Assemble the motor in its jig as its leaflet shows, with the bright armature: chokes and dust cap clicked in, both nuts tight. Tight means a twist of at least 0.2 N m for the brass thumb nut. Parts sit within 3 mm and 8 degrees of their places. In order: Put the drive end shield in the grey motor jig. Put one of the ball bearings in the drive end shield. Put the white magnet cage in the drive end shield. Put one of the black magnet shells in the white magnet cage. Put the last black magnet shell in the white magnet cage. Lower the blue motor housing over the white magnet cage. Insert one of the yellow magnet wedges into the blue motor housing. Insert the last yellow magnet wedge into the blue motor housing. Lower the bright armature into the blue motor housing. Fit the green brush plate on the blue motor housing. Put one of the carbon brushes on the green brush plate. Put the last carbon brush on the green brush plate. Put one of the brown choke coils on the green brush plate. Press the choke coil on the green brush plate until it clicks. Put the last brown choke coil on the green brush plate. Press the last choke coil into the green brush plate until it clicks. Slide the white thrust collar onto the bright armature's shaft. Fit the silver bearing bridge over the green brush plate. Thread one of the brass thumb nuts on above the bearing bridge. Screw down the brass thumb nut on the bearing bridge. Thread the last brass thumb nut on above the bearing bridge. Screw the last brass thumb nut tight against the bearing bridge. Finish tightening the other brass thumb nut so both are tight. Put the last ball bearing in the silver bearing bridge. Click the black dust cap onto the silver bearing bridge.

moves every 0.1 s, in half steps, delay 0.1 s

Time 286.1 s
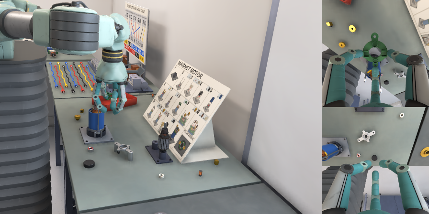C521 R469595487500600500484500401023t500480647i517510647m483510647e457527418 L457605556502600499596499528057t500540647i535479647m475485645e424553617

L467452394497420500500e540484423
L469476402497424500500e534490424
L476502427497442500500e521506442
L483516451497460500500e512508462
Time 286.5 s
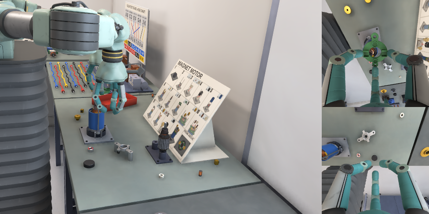C521 R469595487500600500484500401023t500480647i517510647m483510647e457527418 L453598541502600498578499563057t500540647i535479647m475485645e429551607

L490518476e505510479
hold
hold
hold
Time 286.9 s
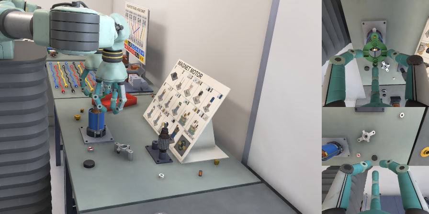C521 R469595487500600500484500401023t500480647i517510647m483510647e457527419 L451600534502600498566500575057t500540647i535479647m475485645e430552602

L497498500500500500500
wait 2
L496498502503500500500
L496502502504500501500
L496504499
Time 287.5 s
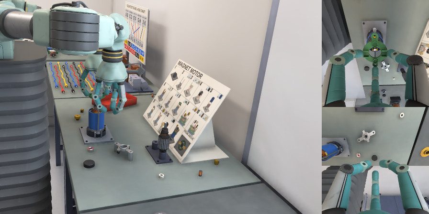C521 R469595487500600500484500401023t500480647i517510647m483510647e457527419 L451601534502600498566500575057t500540647i535479647m475485645e431552602

L496506499
L497508500
L497508500
L497508500
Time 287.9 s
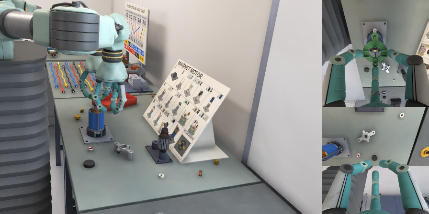C521 R469595487500600500484500401023t500480647i517510647m483510647e457527419 L451602534502600500566499575057t500540647i535479647m475485645e431552601

L497506500
hold
hold
hold
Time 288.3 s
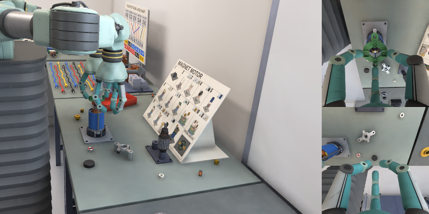C521 R469595487500600500484500401023t500480647i517510647m483510647e457527419 L451603534501600500566499575057t500540647i535479647m475485645e431553601

L496498502
L496500502
L496504502
L497508500
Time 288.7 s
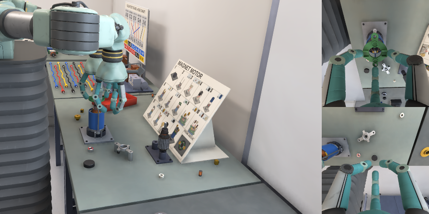C521 R469595487500600500484500401023t500480647i517510647m483510647e457527419 L451604534502600500566499575057t500540647i535479647m475485645e430554601

L497512500
L499514502
L497520500e499504502
L496526502e499504502
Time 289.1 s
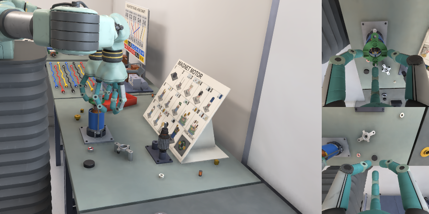C521 R469595487500600500484500401023t500480647i517510647m483510647e457527419 L451606534502600500566499575057t500540647i535479647m475485645e430555601

L496532502
L496532502
L496528502
L497522500
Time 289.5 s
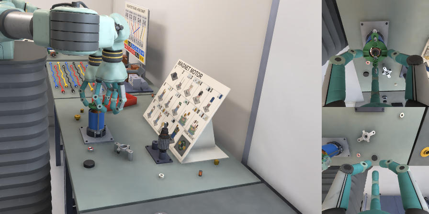C521 R469595487500600500484500401023t500480647i517510647m483510647e457527419 L451612534501600500566499575057t500540647i535479647m475485645e430557601

L499516502
L497512500
hold
hold
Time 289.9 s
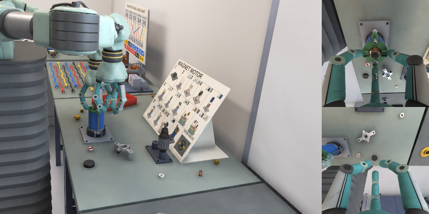C521 R469595487500600500484500401023t500480647i517510647m483510647e457527419 L451614534501600500566499575057t500540647i535479647m475485645e429558601

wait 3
Lt500496499i497505499
Lt500499500i499500500m501500500
Lt500501500i501499500m499499500
Lt500503500i502499500m497498500
Lt500504500i504499500m496498500
Lt500506500i506498500m490494501
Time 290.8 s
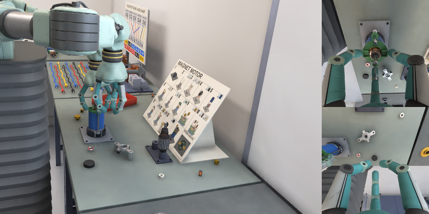C521 R469595487500600500484500401023t500480647i517510647m483510647e457527419 L451614534501600500566499575062t500543647i536477647m473484645e429559601

Lt500504500i504499500m489494501
Lt500501500i501500500m491495501
Lm494498501
hold
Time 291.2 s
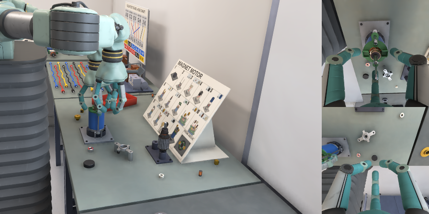C521 R469595487500600500484500401023t500480647i517510647m483510647e457527419 L451615534502600500566499575076t500547647i540477647m462478646e429559601

L499490502
L498478503m499499500
L499452502
L497422500
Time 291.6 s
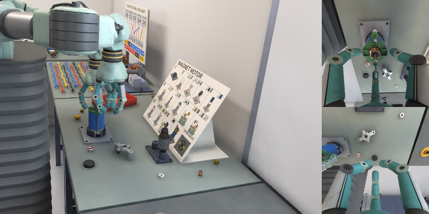C521 R469595487500600500484500401023t500480647i517510647m483510647e457527419 L451613534502600500566499575077t500546647i540477647m460477647e429558601

L497404500t500491500i493504500m508504500
L497404500t500488500i490506500m510506500
L494424501t500487500i490506500m510506500
L496450502t500487500i489507500m511506500
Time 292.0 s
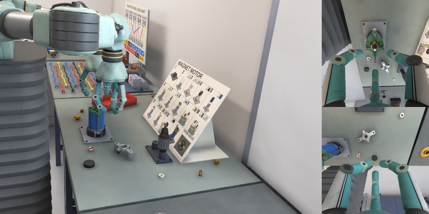C521 R469595487500600500484500401023t500480647i517510647m483510647e457527419 L451599534502600500566499575060t500537647i533481647m467481647e431549602

L497474500t500487500i489507500m511506500
L497488500500500503500i489506500m511506500
Lt500493500i495503500m505503500
Li495503500m505503500
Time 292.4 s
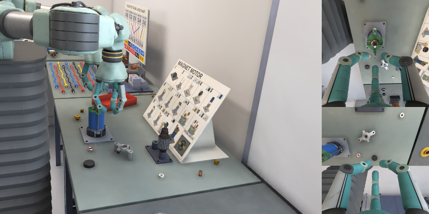C521 R469595487500600500484500401023t500480647i517510647m483510647e457527419 L451595534501600500566499575031t500523647i521488647m479488647e432545601

Lt500494497i494504497m506504497
Lt500499500i498501500m502501500
Lt500501500
Li501499501
hold
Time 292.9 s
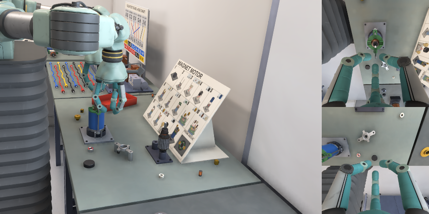C521 R469595487500600500484500401023t500480647i517510647m483510647e457527419 L451594534500600500566500575024t500520647i517490647m483490647e432544601

hold
B499497504
B496487516
B493474532
B490462547
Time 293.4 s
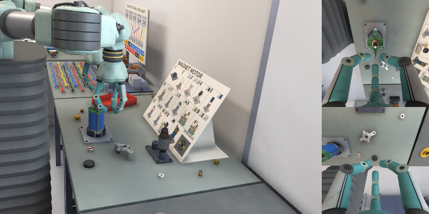C521 R470594488500600500487500401023t500480647i517510647m483510647e462527418 L450595535500600499563500578025t500520647i517490647m483490647e429544599

B489454558
L501498491 B488449563
B488449563
B488453558
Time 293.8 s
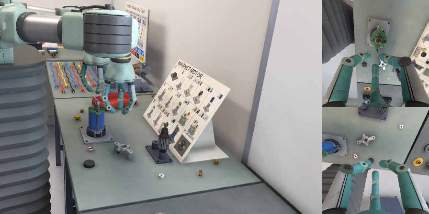C521 R477595486500600500504500400023t500480647i517510647m483510647e483527417 L450594529500600500549499587025t500520647i517490647m483490647e417544590

B490462548
B493474533
B497488516
hold
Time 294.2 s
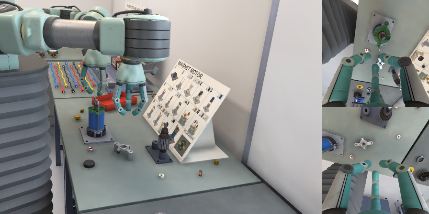C521 R483595487500600500516501401023t500480647i517510647m483510647e494527420 L451595526500600501538499592025t500520647i517490647m483490647e411545585

hold
hold
hold
hold
